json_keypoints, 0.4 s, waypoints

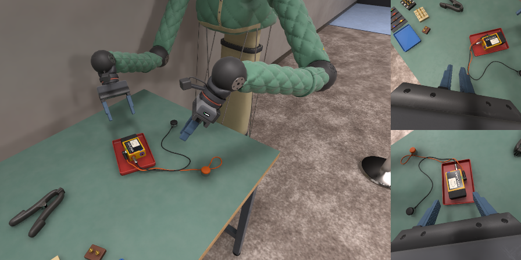R 876 151 127, 17 59 -79, 96 -29 0, 78. L 866 493 220, 48 -31 -82, -72 -67 -17, 18. Camera 1228 880 662, -56 -54 -63, -69 72 0
{"right": {"points": [854.9, 80.4, 222.2, 828.9, 164.8, 127.3, 922.5, 136.6, 126.9]}, "left": {"points": [807.9, 529.3, 318.3, 852.5, 480.0, 216.7, 879.5, 505.2, 223.2]}}

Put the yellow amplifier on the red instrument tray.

{"done": true}
